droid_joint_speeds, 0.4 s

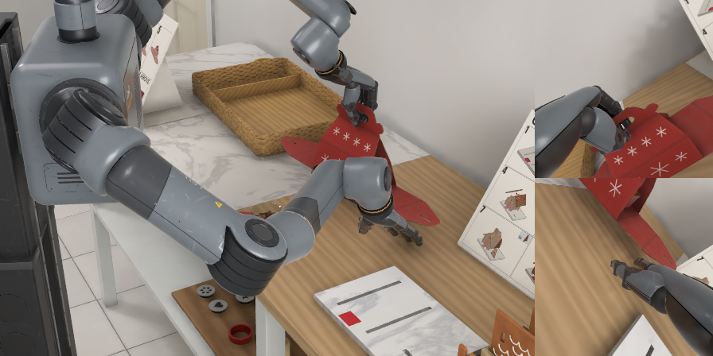R joints 51 39 -67 98 53 -61 23, 558 -16 16, -15 -15 -98, 67 71 -21, 48, tips 71 87 86, 34 146 92, 6 156 97, -22 147 93. L joints 112 74 -114 110 -112 68 -82, 559 229 197, 4 3 -100, -83 -56 -5, 0, tips 17 -41 121, 24 -55 123, 6 -55 124, -13 -57 119. Torso joints 709. Base. Camera 294 -1276 902, 4 87 -48, 100 -5 -1

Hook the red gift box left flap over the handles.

[0.04, -0.10, 0.00, -0.15, 0.00, 0.00, 0.02, 0.50, 0.000, 0.000, 0.000, 0.000, 0.000, 0.000, 0.000, 0.000, 0.000, 0.000, 0.000, 0.000, -0.10, -0.07, -0.03, 0.02, -0.17, -0.05, 0.16, 1.00, 0.000, 0.000, 0.000, 0.000, 0.000, 0.000, 0.000, 0.000, 0.000, 0.000, 0.000, 0.000, 0.000, 0.000, 0.000, 0.000]
